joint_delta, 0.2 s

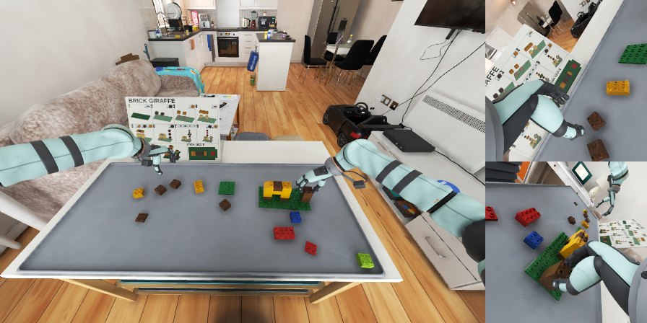R joints 59 60 -46 80 131 -82 -41, 551 -239 66, 0 1 -100, 8 100 1, 26, tips 12 20 104, 14 58 105, 3 59 105. L joints 86 74 -83 90 95 -45 32, 622 283 123, 0 0 -100, -93 37 0, 55, tips 12 -5 104, 18 -73 106, 3 -74 105. Torso joints 185. Base. Head 0 31. Camera 186 1 553, 73 0 -68, 0 -100 0

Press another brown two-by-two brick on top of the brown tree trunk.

R500502500503499501502501t500499500i499501500m500502500 L501503500504499499503500t500500500i499500500m500500500 B500500500
